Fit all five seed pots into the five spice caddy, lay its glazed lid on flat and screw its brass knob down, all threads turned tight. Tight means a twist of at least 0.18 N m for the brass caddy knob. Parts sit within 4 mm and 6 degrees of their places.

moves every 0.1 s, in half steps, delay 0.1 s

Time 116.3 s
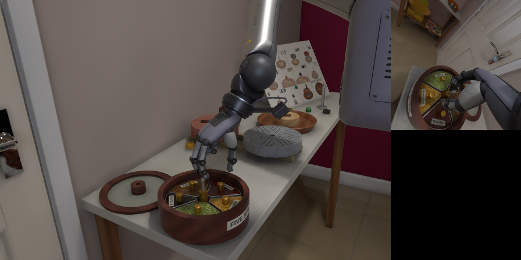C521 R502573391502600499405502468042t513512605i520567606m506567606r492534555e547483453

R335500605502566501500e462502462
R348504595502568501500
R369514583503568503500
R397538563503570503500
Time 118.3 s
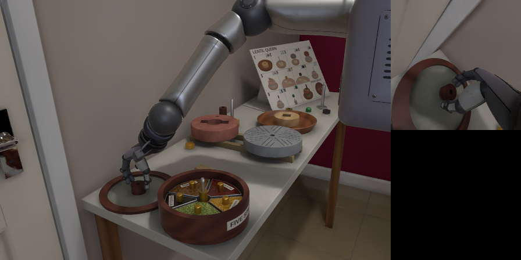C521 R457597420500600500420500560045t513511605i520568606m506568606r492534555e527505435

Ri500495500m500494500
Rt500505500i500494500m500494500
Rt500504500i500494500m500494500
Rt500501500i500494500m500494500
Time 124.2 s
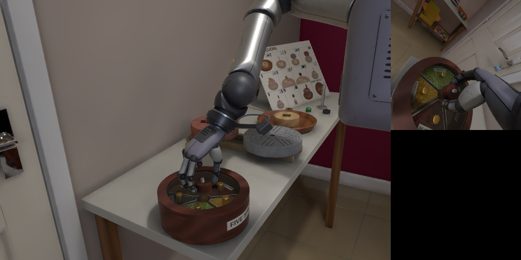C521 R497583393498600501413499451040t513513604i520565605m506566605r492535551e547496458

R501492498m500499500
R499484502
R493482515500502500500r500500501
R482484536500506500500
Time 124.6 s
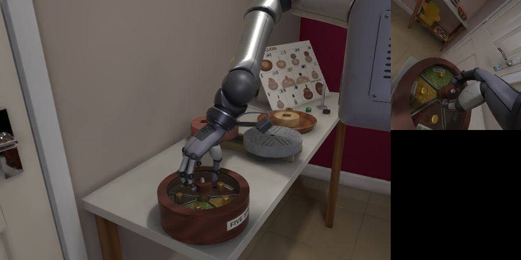C521 R496581393498600501413499451039t513513604i520565605m506565605r492534555e547495458

R458488581500516500500
R440494625500524500500e530460510
R426496661500532500500e526458504
R423498677500534500500
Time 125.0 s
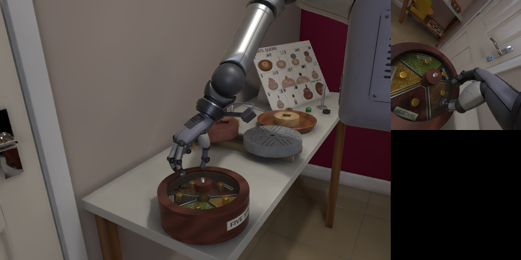C521 R488580411499600501408499462039t513514604i520565605m506565605r492534555e552488459

R431498677500536500500
R441498672500536500500
R457496661500538500500
R473494651500538500500
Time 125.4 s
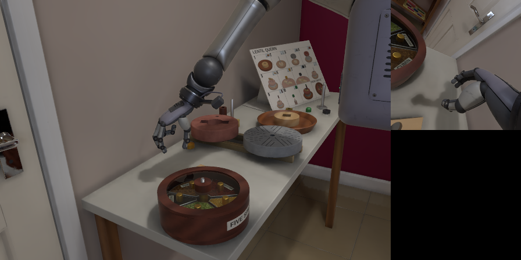C521 R478580441500600500402500482039t513514604i520565605m506565605r492534555e550482455

R492494639500538500500
R508494629500536500500
R527498616500536500500
R538502607502538501500
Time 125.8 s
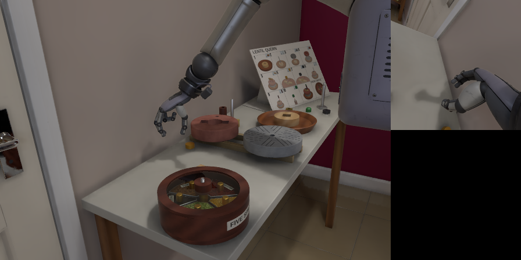C521 R479580464500600499400500503039t513514604i520565605m506565605r492534555e548479452

R546520595500536500500
R549538581500532500500e567552573
R540546557501524498500
R526540536502516501500
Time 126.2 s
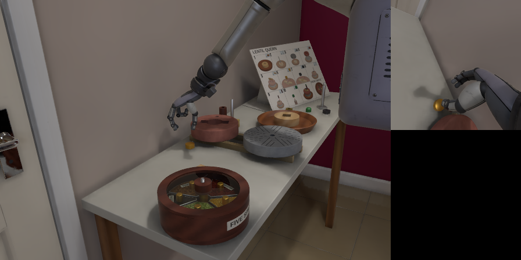C521 R486584477500600499402500521039t513514604i520565605m506565605r492534555e555483459

R513526517
hold
R502502501
hold
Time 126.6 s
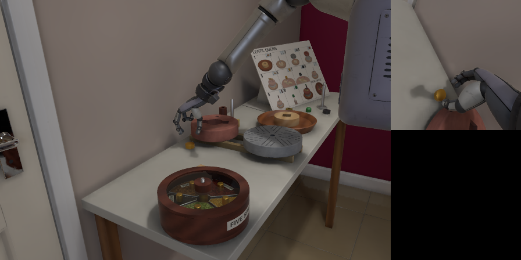C521 R488588481499600500403500526039t513514604i520565605m506565605r492534555e562491466

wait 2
R499500496
R499504496
R499512496
R499528497
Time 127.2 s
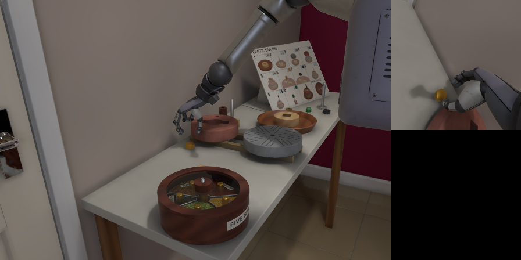C521 R488589480499600500403500526039t513514604i520565605m506565605r492534555e562492467

R499542497
R499548497
R501542498
R501530498500500500500
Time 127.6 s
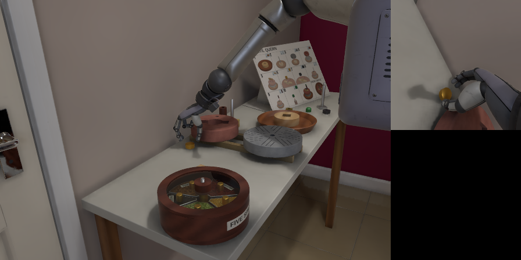C521 R488596480500600500403500526039t513514604i520565605m506565605r492534555e562500468

R501516498t500504500i499496500m500496500
Rt500505500i499495500
R501502498i500495500m500495500
Rt500504500i500495500m500495500
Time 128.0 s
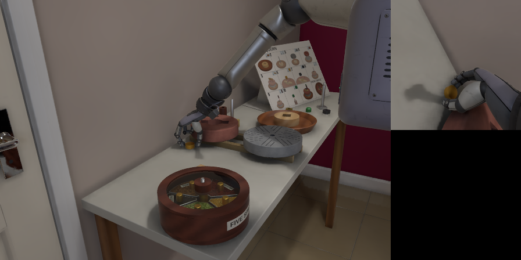C521 R488599480500600500403500526034t513516604i520562605m506562605r492534555e562502469

Rt500504500i500495500m500495500
Rt500504500i500495500m499500500
Rt499499500i500495500
Rt500501500i500499500m500499500
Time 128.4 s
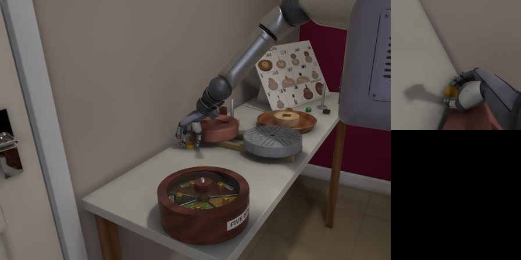C521 R488599480500600500403500526026t513519605i520557606m505559605r492534555e563502469

Rt500506499i499498499m500496499r500500499
Rt501512498i499497499m500494499r500500497
R501496498t501513497i499495498m500495498
R501488498
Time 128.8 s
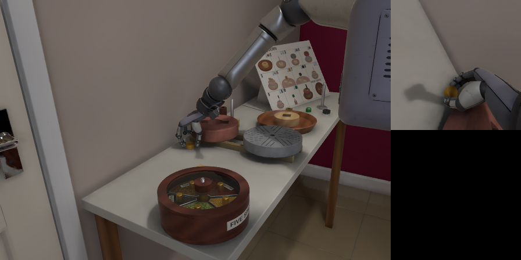C521 R488599480500600500403500526024t513521605i520556605m505557605r492534554e563502469

R499472497i500493498m500494498r500500498
R499438497r500500498
R499402491500496500500r500500498
R501376473500486500500
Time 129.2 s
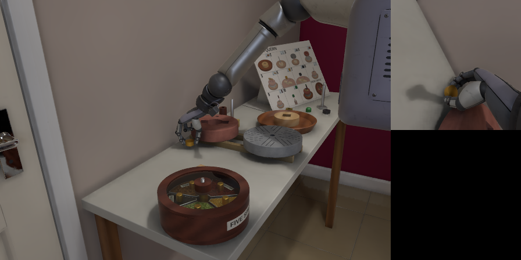C521 R488595480500600499403500526023t513521604i520556605m505557605r492534551e562498468

R506368449500472500500r500500498e455346405
R514392414503450499500
R521426380503430499500
R523462354501416498500t502512497r500501498
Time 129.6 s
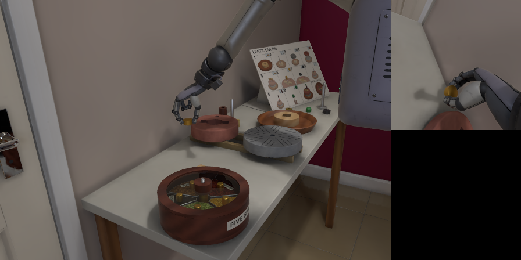C521 R488575473499600500401499511023t513521604i521555605m505557605r492534549e557475456

R523484341501408498500
R521496334499404497500e473480460
R520500332498402499500
R520500332498402499500r499501499
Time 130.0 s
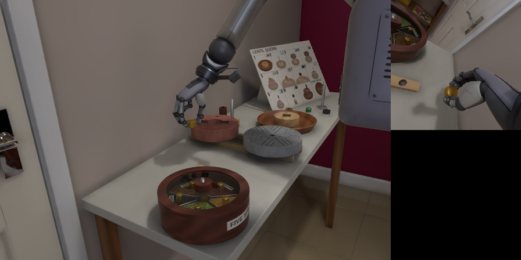C521 R491571448500600500408500462023t513521604i521556605m505557605r492535547e554468448

R522500332500402500500
R522500332500404500500
R520500336500404500500e445502425
R520504344500410500500e447510426
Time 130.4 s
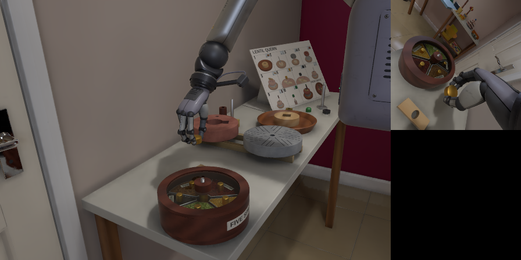C521 R494571420500600500443500418023t513521604i521556605m505557605r491536547e547466439

R519510361500418500500e450516427
R514516395499440497500e459520444
R507516433498462499500e470520463
R504512468498482499500e482514484
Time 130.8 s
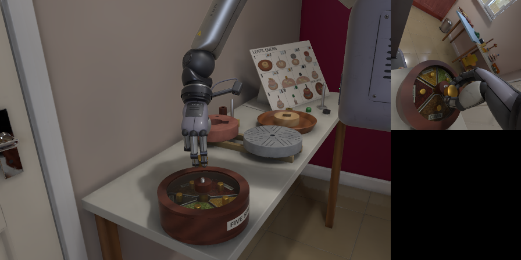C521 R497573395500600500491500400023t513521604i521556605m505557605r491536546e537469425

Re492506493
R501502496500498500500
hold
R501498498
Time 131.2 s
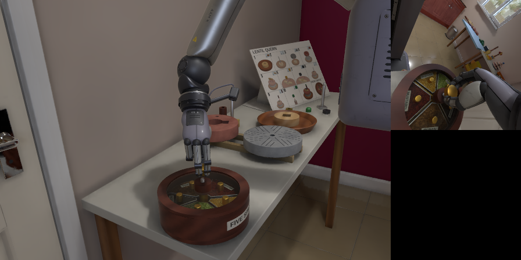C521 R497574393500600500496500400023t513521604i521556605m505557605r491536546e536470424

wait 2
R500498500
R500500500
R500504500
R500510500
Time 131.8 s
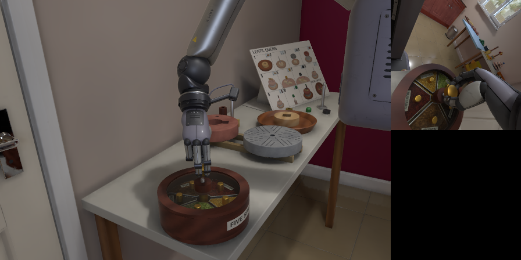C521 R497574393500600500496500400023t513521604i521556605m505557605r491536546e536470424

R500518500
R500520500
R500518500
hold
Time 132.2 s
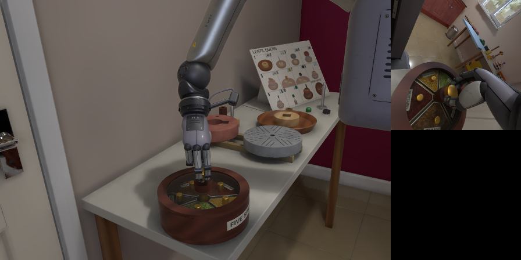C521 R497577393500600500496500400023t513521604i521556605m505557605r491536546e534472425

hold
R503502499
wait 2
R502500501500514500500
R500500500500532500500e513496525
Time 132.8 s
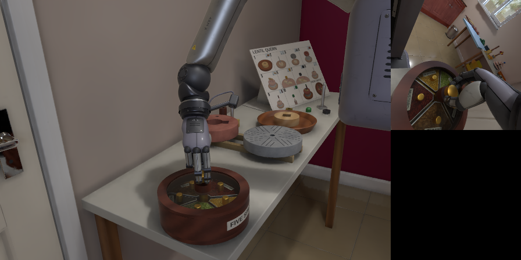C521 R497578393500600500495500400023t513521604i521556605m505557605r491536546e534472425

R499500497500570500500
R497500497499602502500
R501502496500616500500e561564659
R504502499501616496500e567610674
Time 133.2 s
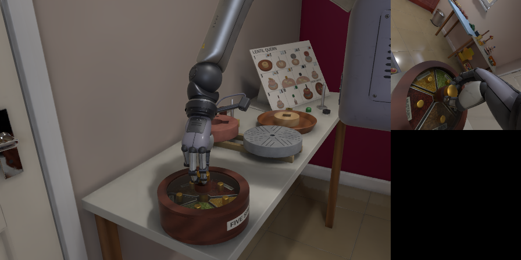C521 R496578392499600499455499411022t514520604i521554605m505555604r491536546e541474440

R504500501501616496500e557636645
R501500503501628498500t505513497i498496499m500496499e531636592
R499500502499640502500
R499500502499646504500
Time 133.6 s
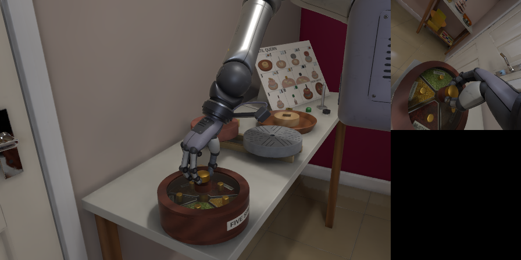C521 R497578392502600501413502451022t511521604i520555605m505557605r491536546e547490456

R500500500499648504500i499493499
R501500498501648503500
R499500497501648503500
R501500498502646501500t500511498i499492498e432546412
